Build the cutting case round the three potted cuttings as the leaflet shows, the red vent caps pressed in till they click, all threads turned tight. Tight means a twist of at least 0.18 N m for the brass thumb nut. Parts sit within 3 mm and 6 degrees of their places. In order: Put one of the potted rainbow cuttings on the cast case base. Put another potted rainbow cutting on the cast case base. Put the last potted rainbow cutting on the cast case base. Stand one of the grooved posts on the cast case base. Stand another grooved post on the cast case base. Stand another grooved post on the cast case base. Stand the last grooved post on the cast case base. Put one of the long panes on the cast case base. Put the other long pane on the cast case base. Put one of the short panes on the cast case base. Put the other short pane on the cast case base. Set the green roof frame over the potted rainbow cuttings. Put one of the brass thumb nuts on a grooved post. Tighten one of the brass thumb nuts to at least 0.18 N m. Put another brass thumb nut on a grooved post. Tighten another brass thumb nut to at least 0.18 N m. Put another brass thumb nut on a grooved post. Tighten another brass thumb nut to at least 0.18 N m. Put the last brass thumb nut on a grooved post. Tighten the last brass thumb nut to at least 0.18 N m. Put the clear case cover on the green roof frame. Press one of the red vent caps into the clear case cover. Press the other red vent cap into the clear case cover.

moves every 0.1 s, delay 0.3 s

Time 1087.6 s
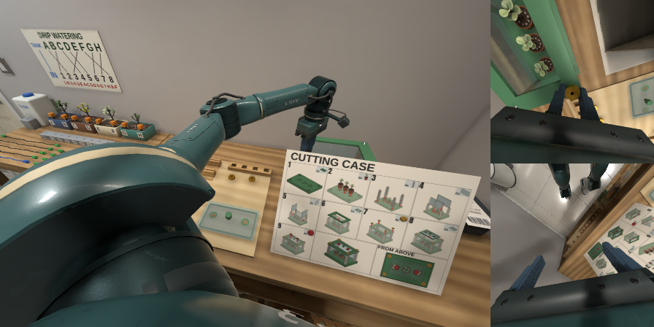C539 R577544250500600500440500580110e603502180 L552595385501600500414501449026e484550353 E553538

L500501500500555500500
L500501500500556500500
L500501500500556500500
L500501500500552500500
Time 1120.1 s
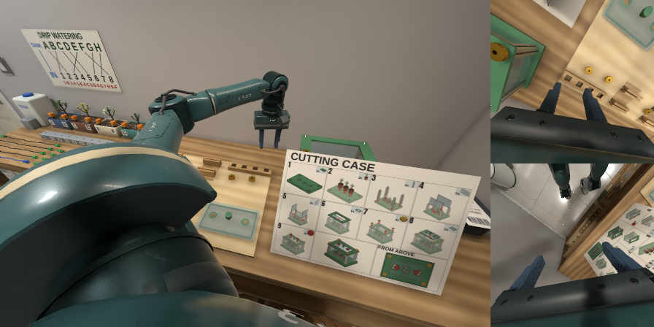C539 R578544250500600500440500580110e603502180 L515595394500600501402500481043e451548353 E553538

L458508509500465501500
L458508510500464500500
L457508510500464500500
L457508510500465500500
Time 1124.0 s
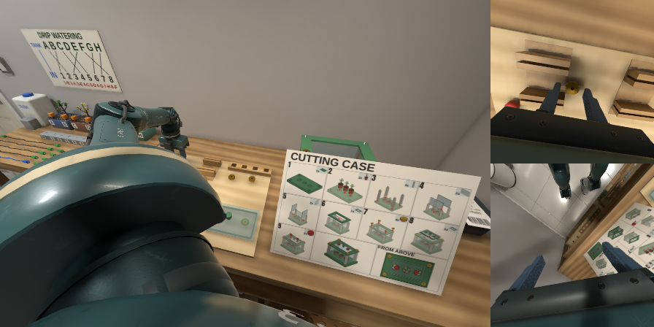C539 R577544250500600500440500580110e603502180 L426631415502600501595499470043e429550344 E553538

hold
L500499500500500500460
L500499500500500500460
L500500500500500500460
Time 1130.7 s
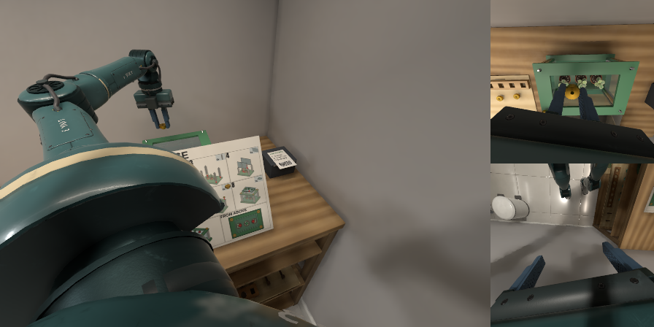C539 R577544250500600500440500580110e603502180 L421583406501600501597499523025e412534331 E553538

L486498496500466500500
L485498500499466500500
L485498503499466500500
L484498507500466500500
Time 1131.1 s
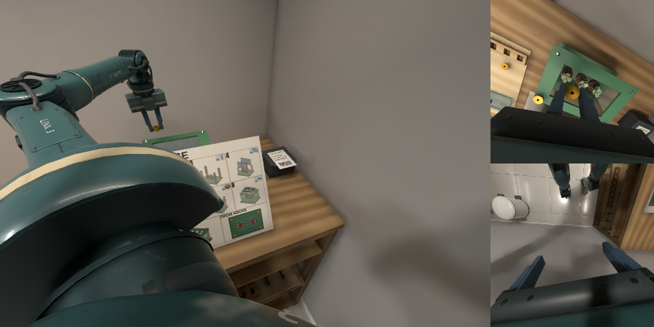C539 R577544250500600500440500580110e603502180 L416582402501600501575498566025e409533327 E553538

L482499509500466501500
L482500510500466500500
L484502510501468500500
L487508508501475500500
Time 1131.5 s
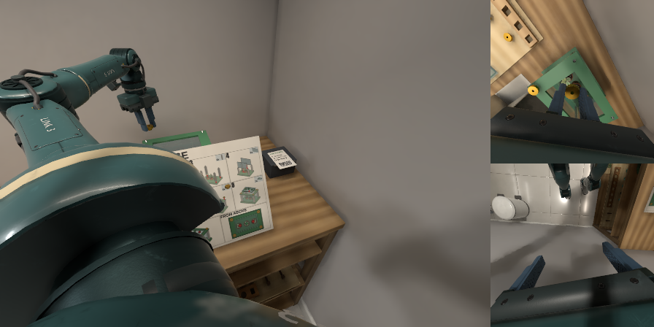C539 R577544250500600500440500580110e603502180 L410581404501600501535499594025e411533330 E553538

L492512505500485501500
L497509502500493500500
hold
L499500500
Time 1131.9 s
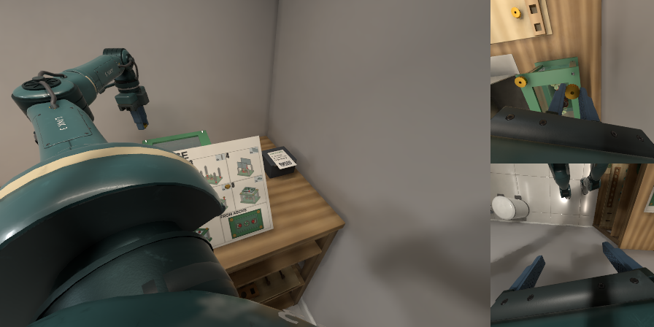C539 R577544250500600500440500580110e603502180 L404583407502600501495499600025e414535333 E553538

hold
L500500500
hold
L500500500
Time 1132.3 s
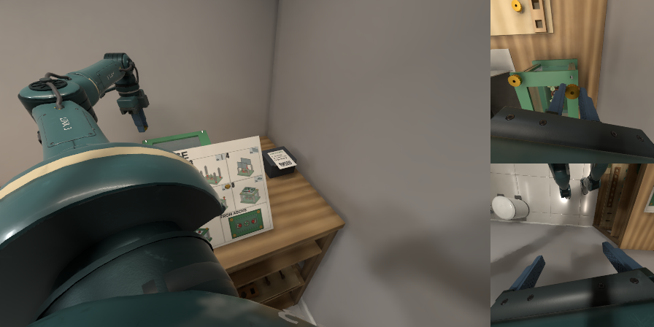C539 R578544250500600500440500580110e603502180 L403585408501600501491499600025e414535334 E553538

L499505499
L498512499
L497516498
L498516498
L498514498
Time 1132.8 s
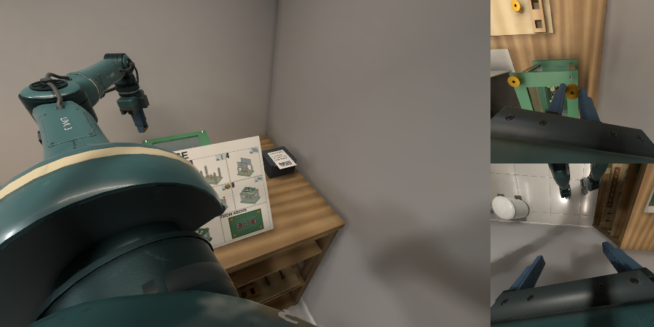C539 R577544250500600500440500580110e603502180 L403587408501600501492499600025e414535333 E553538

L499512499500500501500
L499509500
L500506500
L500505500
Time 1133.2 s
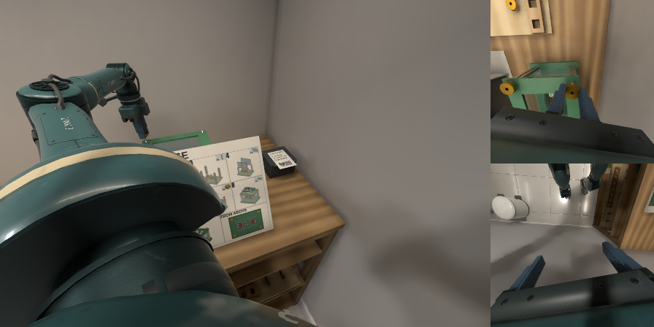C539 R577544250500600500440500580110e603502180 L402593407501600501492499600025e413536332 E553538

L500505500
hold
hold
hold
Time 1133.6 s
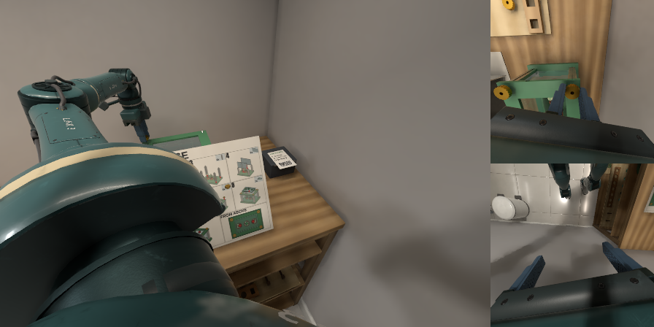C539 R577544250500600500440500580110e603502180 L402596407501600501492499600025e413536333 E553538

L500501500499523500500e500506500
L500501500499545500500
L500501500499556500500
L500501499500557500500
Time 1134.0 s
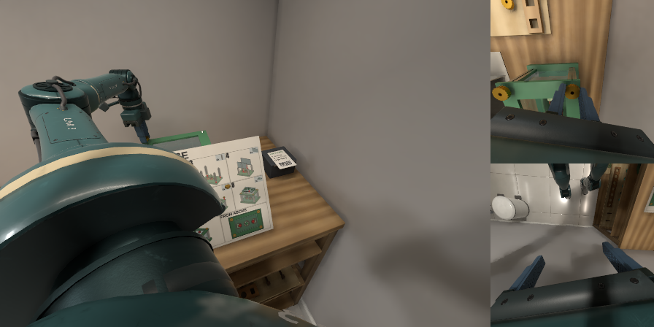C539 R577544250500600500440500580110e603502180 L402596407501600501502499600025e413537333 E553538

L500502499500558500500
L499502499499557500500
L499502500499557501500
L499502500499557501500
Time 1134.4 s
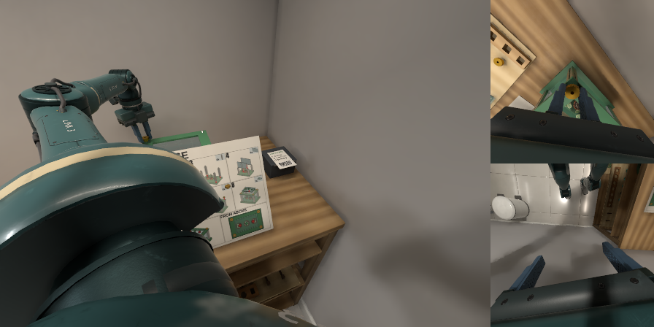C539 R577544250500600500440500580110e603502180 L402596407501600501574498567025e413537332 E553538

L499502500499557501500e500504499
L499502500499557501500
L499502500499557501500
L499502500500557501500
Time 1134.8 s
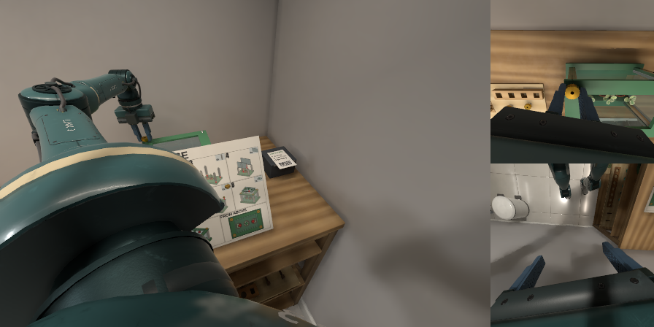C539 R577544250500600500440500580110e603502180 L402596407501600501598499483025e413537333 E553538

L499502500500557501500
L499502500499557501500
L499502501499557501500
L499502501500557501500
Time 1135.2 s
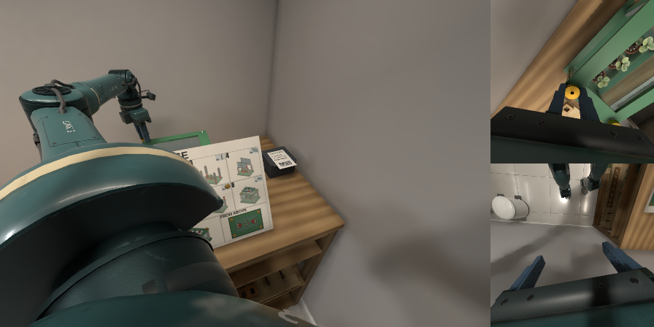C539 R577544250500600500440500580110e603502180 L402596407501600501563500422025e413537332 E553538

L499502501500557500500e500504500
L499502501500557500500
L499502501500557501500
L499502501500557501500
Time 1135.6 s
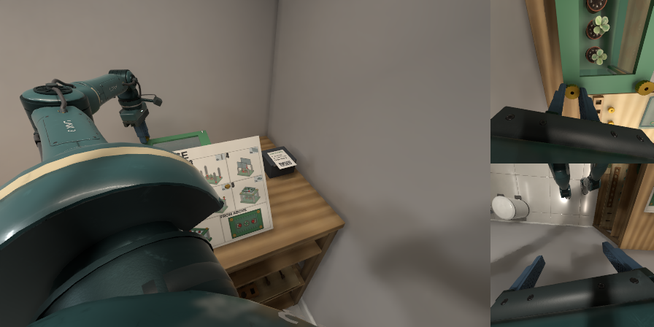C539 R577544250500600500440500580110e603502180 L402596407501600501487501401025e413538333 E553538

L499502501500557501500
L500502501500554500500
L500502501500535500500
L500502501500514500500
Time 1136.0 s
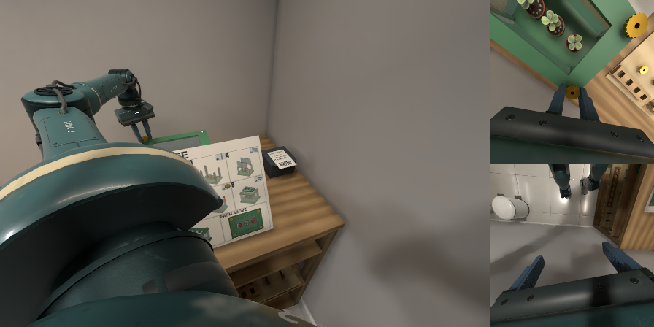C539 R577544250500600500440500580110e603502180 L402596407501600501419501441025e413538333 E553538

hold
hold
L500502501500499500510
hold
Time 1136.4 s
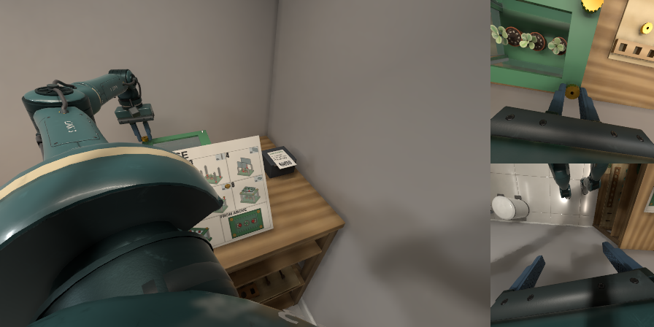C539 R577544250500600500440500580110e603502180 L402596407501600501405501469025e413538333 E553538

hold
hold
L499499499500496500500
L499499500500478500500
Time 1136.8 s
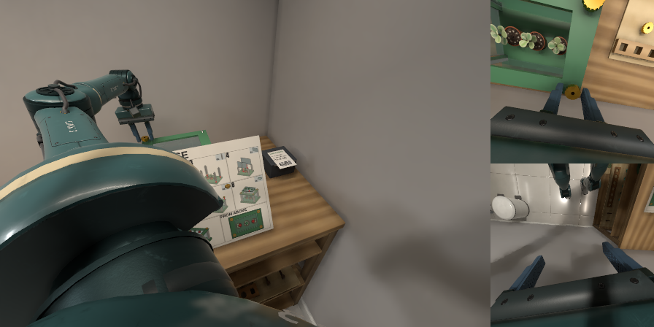C539 R577544250500600500440500580110e603502180 L402596407501600500405501469035e414538333 E553538

L500500500500457500500e499502499
L500500500500445500500
L500500500501443500500
L500500500500443500500
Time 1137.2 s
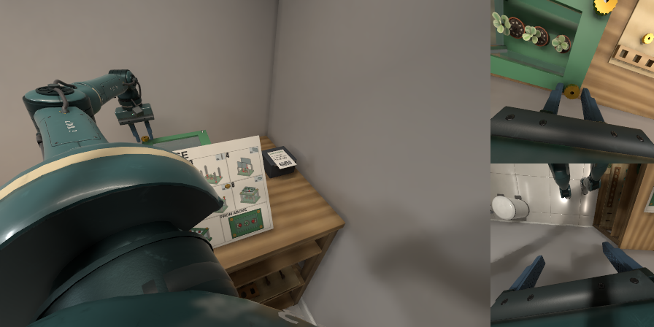C539 R577544250500600500440500580110e603502180 L401596407501600500419501442035e414538333 E553538

L500500499500443500500
L500500499500443500500
L500500499501443500500e497500498
L500500500501443500500
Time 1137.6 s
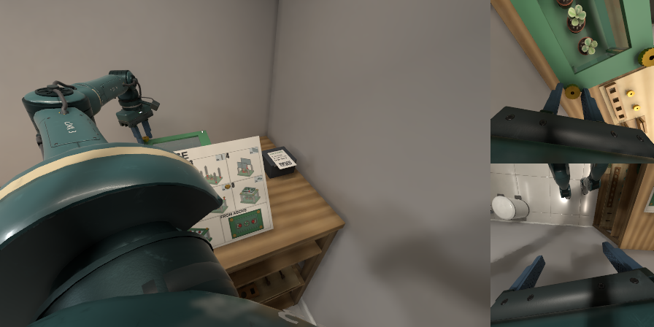C539 R577545250500600500440500580110e603502180 L402597407501600500487500401035e414538333 E553538

L500500500500443500500
L500500500500443500500
L501500500500443500500
L500499500501443500500e498502499
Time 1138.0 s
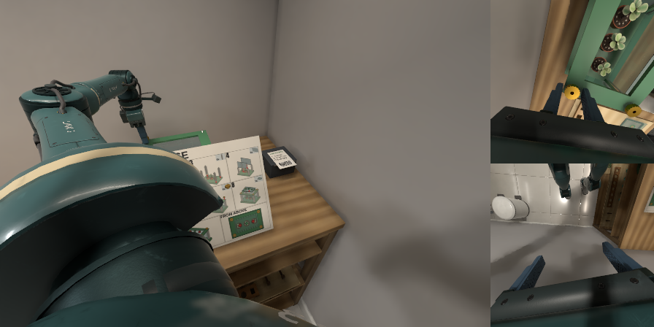C539 R578544250500600500440500580110e603502180 L401596407501600501563500422035e413538333 E553538

L500500500501443500500
L501500500501443499500
L500500500500443500500
L500500500500443500500
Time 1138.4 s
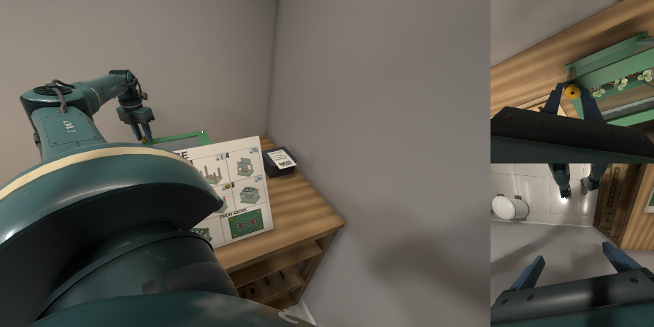C539 R577544250500600500440500580110e603502180 L402596407501600501600499492035e413538332 E553538

L501500500500444500500
L500500500500443500500
L500500500500443500500
L500500501500443500500e501503500
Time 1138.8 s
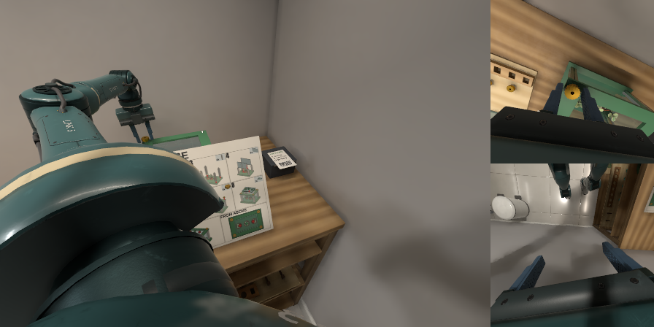C539 R577544250500600500440500580110e603502180 L402596407501600501574499567035e413537332 E553538

L500500501501443500500
L501500501501443499500
L500500500500443500500
L500499500500443500500
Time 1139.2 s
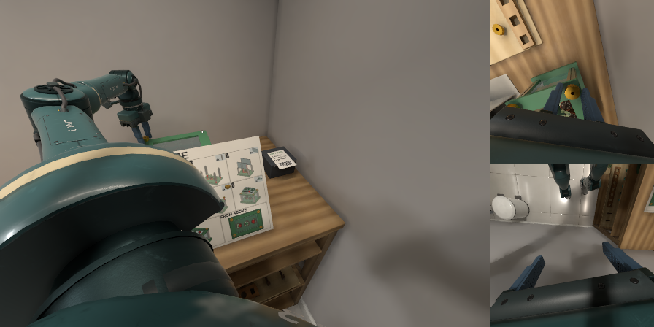C539 R577545250500600500440500580110e603502180 L402597407501600501502499600035e413537333 E553538

L500500500500443500500
L499500500500443499500
L499500500500447499500
L500500500500466500500
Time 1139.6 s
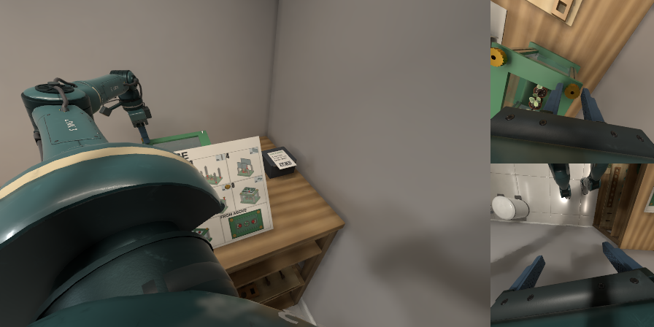C539 R577545250500600500440500580110e603502180 L402596407500600501429500570035e414536333 E553538

L500500500500486500500
hold
L500500500500500500465
hold
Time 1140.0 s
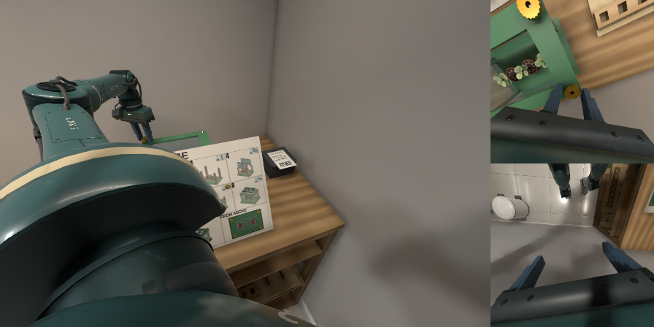C539 R577545250500600500440500580110e603502180 L402596407501600501403501526035e414536333 E553538

hold
hold
L500500500500504500500
L500500500500523500500e499504499
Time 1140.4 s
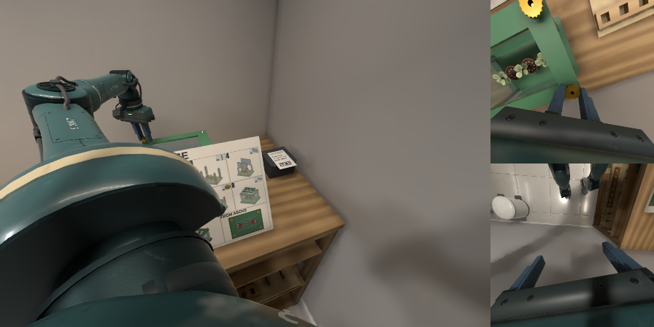C539 R577545250500600500440500580110e603502180 L402596407501600501403501526026e414536333 E553538

L500500500500543500500
L500500499500555500500
L500500499500557500500
L500500499500557501500
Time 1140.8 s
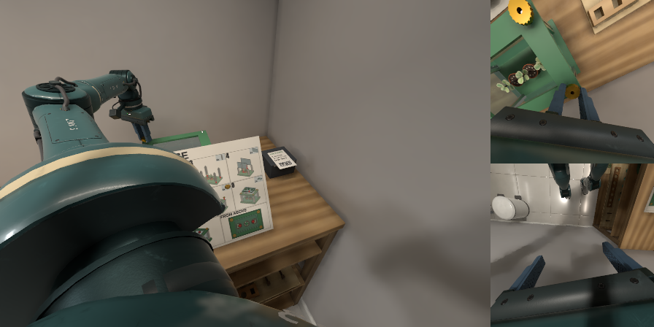C539 R578544250500600500440500580110e603502180 L402596407501600501416501554025e414537333 E553538

L500500500500557501500
L500500500499557501500
L500500500499557500500e501504500
L500500499500557500500
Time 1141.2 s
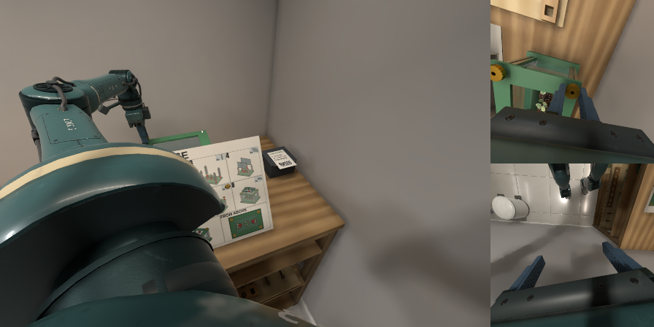C539 R577544250500600500440500580110e603502180 L402596407501600501481499598025e413536333 E553538

L499500499500557500500
L499500499500557501500
L499500500500556501500
L499500500500556501500
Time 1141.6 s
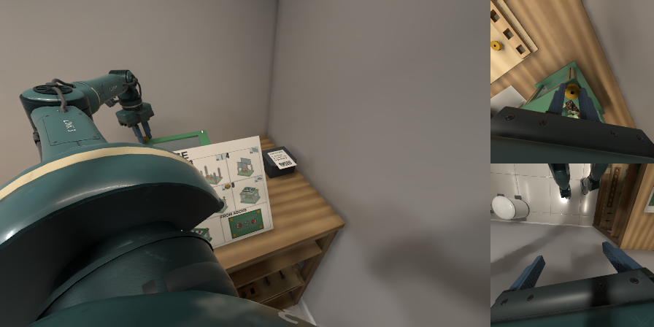C539 R577544250500600500440500580110e603502180 L402596407501600501559498581025e413537333 E553538

L499500500500557501500e499504501
L499500500500557501500
L499500500500557501500
L499500500500557501500
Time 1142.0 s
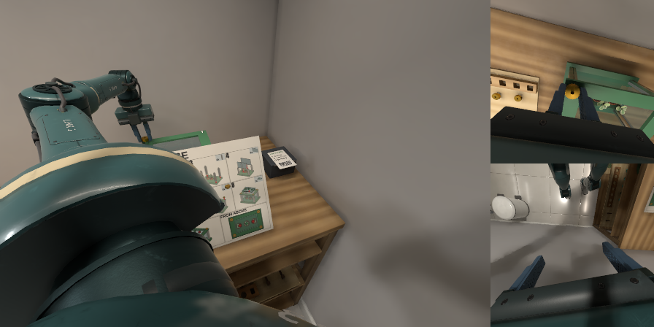C539 R577544250500600500440500580110e603502180 L402596407502600501600498503025e413537332 E553538

L499500500500557501500
L499500501500557501500
L500500501500557501500
L500500501500557501500
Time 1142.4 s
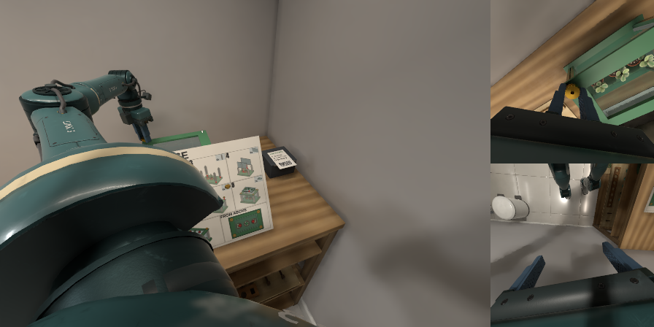C539 R577544250500600500440500580110e603502180 L402596407501600501578499437025e413537332 E553538

L500500501500557500500e500504500
L500500501500557500500
L500500500500557500500
L500500500500557500500
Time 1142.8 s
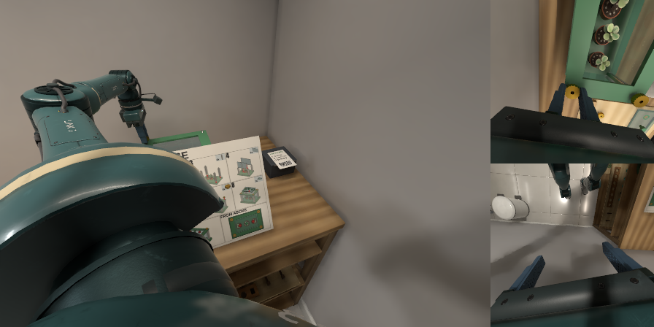C539 R577544250500600500440500580110e603502180 L402597407501600500508500400025e413538333 E553538

L500500500500557500500
L500500500500557500500
L500500500500553500500
L500500500500534500500
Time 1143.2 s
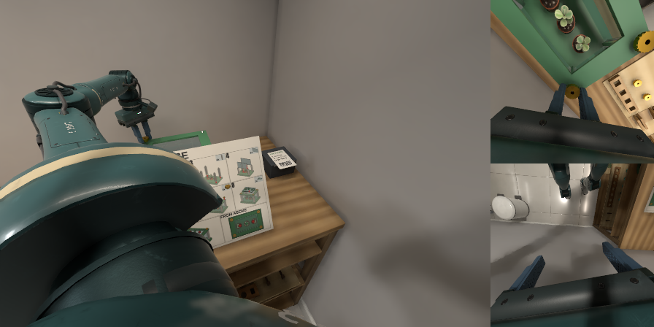C539 R577545250500600500440500580110e603502180 L402597407501600501426501433025e413538333 E553538

L500500500500514500500
hold
hold
hold
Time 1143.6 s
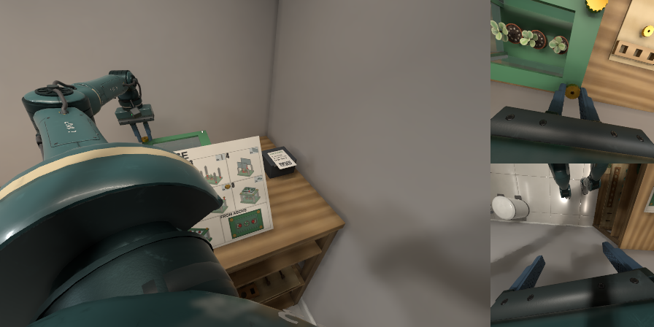C539 R577545250500600500440500580110e603502180 L402597407501600501405501468025e413538333 E553538

hold
hold
L499500500
hold
hold
L499500500500500501510
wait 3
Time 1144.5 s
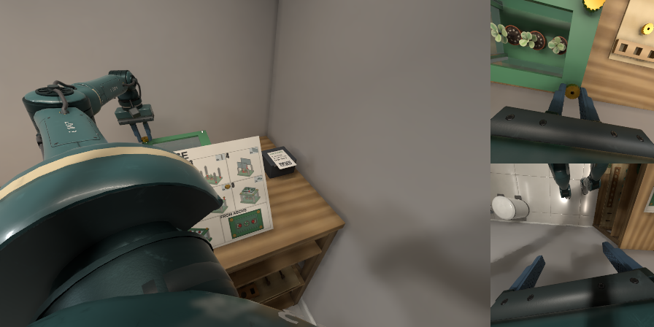C539 R577545250500600500440500580110e603502180 L401597407501600501405501468029e413538333 E553538

L500500500500496500500
L500500500500477500500e500502500
L500500500500457499500
L500500499500446499500
L500500499500443500500
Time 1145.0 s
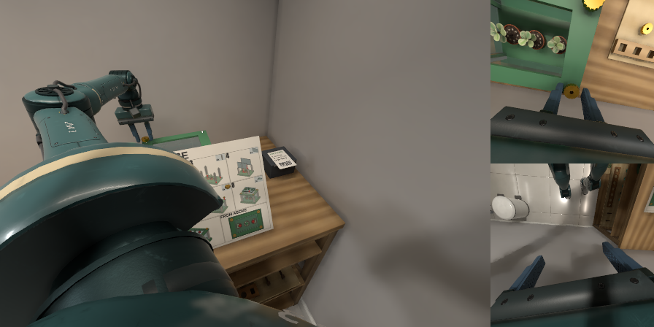C539 R577545250500600500440500580110e603502180 L401597407501600501407501463035e413538333 E553538

L500500500500443500500
L500500500501443500500e498502500
L500500500501443500500
L500499499500443500500
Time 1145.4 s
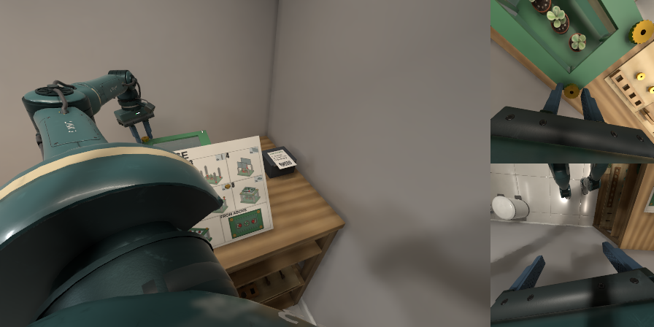C539 R577544250500600500440500580110e603502180 L401596407501600500459501409035e414538333 E553538

L500500499500444500500
L501500500500443500500
L501500500501443500500
L500500500501443500500
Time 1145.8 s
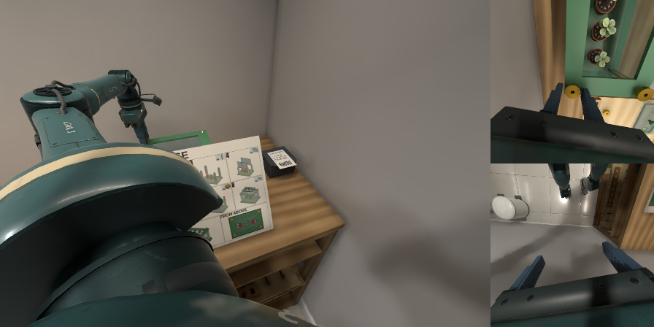C539 R577544250500600500440500580110e603502180 L401596407501600500538500407035e413538333 E553538

L500500500500443500500e500503500
L500500500500443499500
L501500500500444500500
L500500500500443500500
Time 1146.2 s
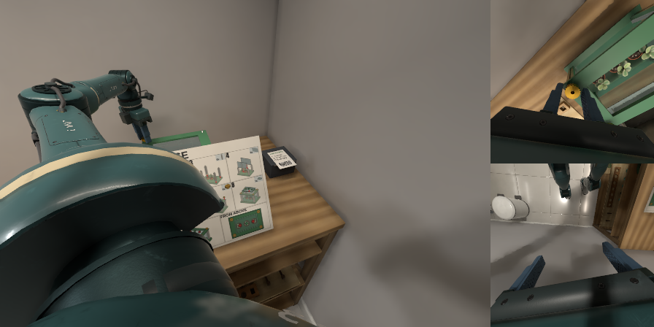C539 R577544250500600500440500580110e603502180 L401596407500600501593500464035e413537333 E553538

L501500500501443500500
L500500500501443500500
L500500500500444500500
L501500501500443500500
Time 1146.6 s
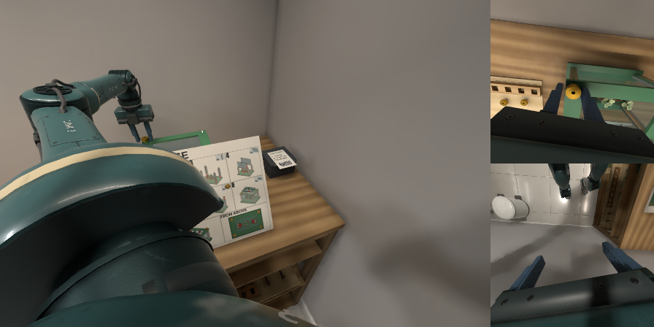C539 R577544250500600500440500580110e603502180 L402596407501600501590499543035e413537332 E553538

L501500501500443500500e501502501
L500500500500443500500
L500500500500443499500
L499500500500443500500
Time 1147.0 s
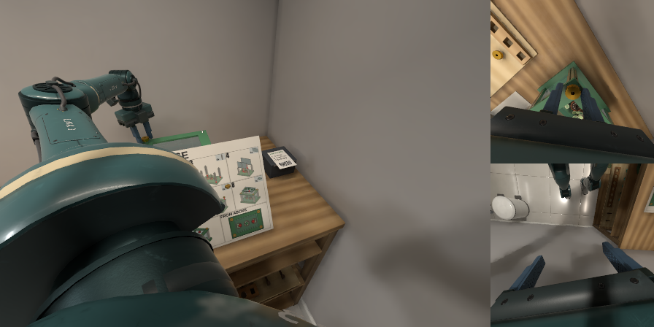C539 R577544250500600500440500580110e603502180 L402596407501600501531499595035e413536333 E553538

L500500500500444500500
L500500500500444500500
L500500500501443500500e498502499
L499500500501446500500
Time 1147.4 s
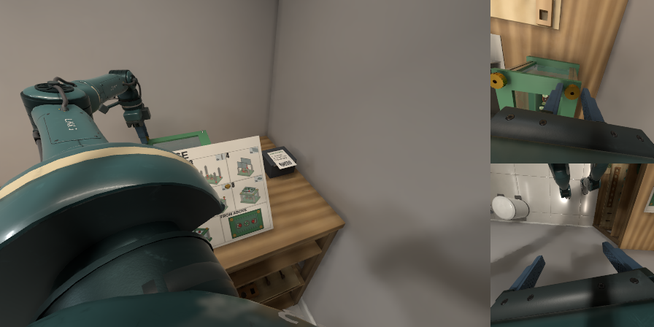C539 R577544250500600500440500580110e603502180 L402596407501600500453500588035e414536333 E553538

L500500500500466500500
L500500500500487500500
L501500501500498500500
L499500500500500500465
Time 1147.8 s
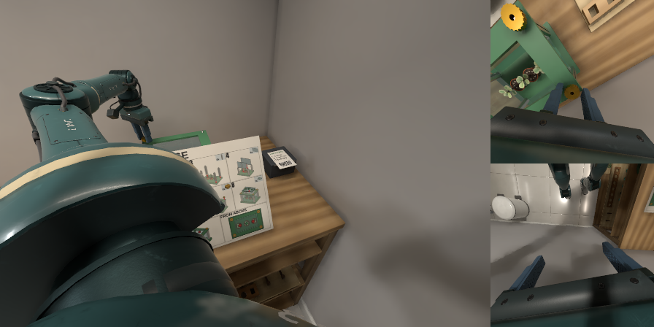C539 R577544250500600500440500580110e603502180 L401596407501600501405500531035e413536333 E553538

hold
hold
L500500500
L500500500500504500500
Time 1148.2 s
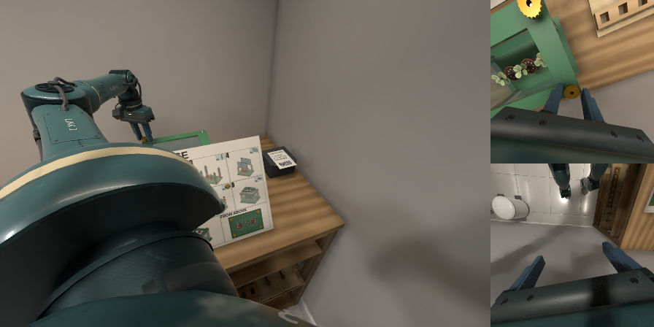C539 R577544250500600500440500580110e603502180 L401596407501600501404500526028e414537333 E553538

L500500500500522500500
L500500500500543500500
L500500500500554500500
L500500499499557500500
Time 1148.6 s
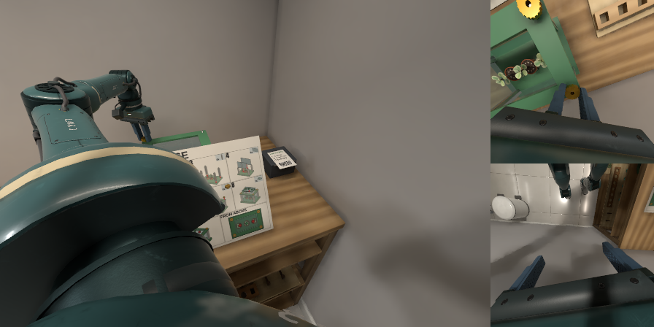C539 R577544250500600500440500580110e603502180 L401596407501600501405500531026e414536333 E553538

L500500499499557500500
L500500499499557500500
L500500499499557500500e500504500
L500500499499557501500
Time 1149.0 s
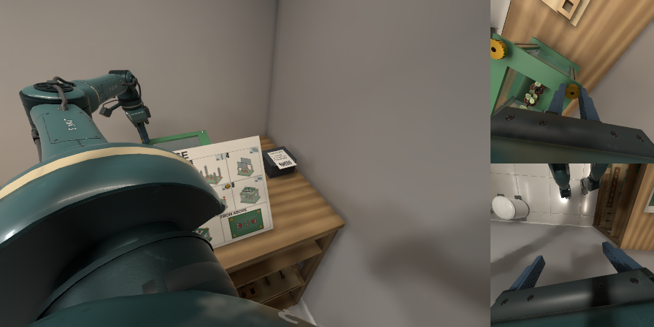C539 R577544250500600500440500580110e603502180 L402596407501600501453499588026e413536333 E553538

L500500499499557501500
L500500498499557501500
L499500498499557501500
L499500499499557501500
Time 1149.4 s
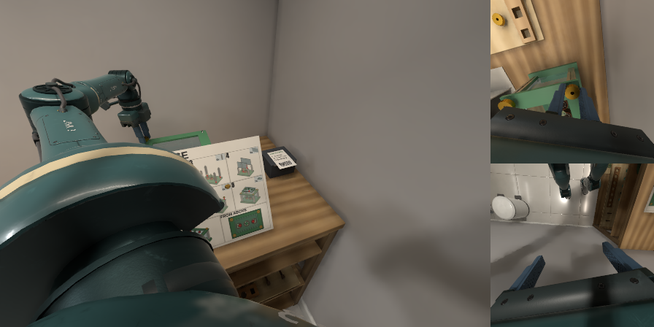C539 R577544250500600500440500580110e603502180 L402597407501600501531498595026e413537332 E553538

L499500499499557501500
L499500499499556501500e500504500
L499500499499556501500
L499500500500557501500
